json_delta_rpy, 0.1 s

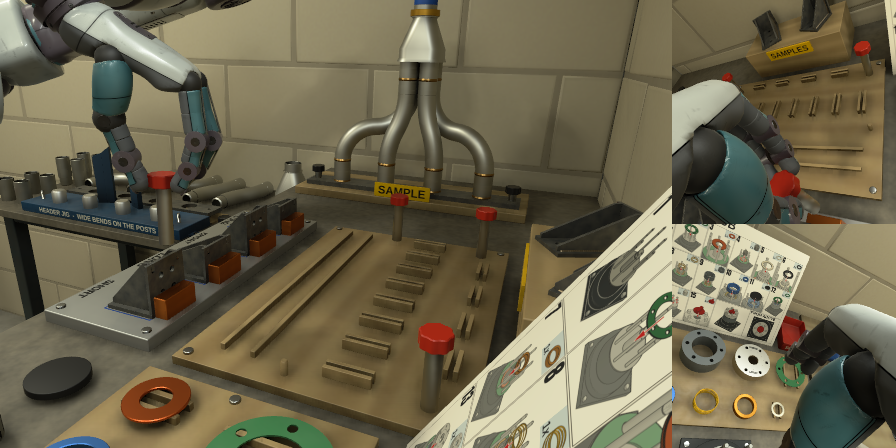R 774 -60 322, 0 0 -100, 100 -1 0, 119, tips 21 -14 152, 30 130 154, 6 130 155. L 684 260 172, 1 -2 -100, -54 -84 1, 20, tips 22 -37 153, 34 -77 155, 9 -77 154. Base. Camera 1164 31 295, -66 68 -33, 71 70 2

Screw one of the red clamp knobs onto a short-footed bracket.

{"left": {"position": {"x": -6.9, "y": -1.2, "z": -16.2}, "rotation": {"roll": -0.1, "pitch": 0.0, "yaw": 2.0}, "grip": 0.04}}
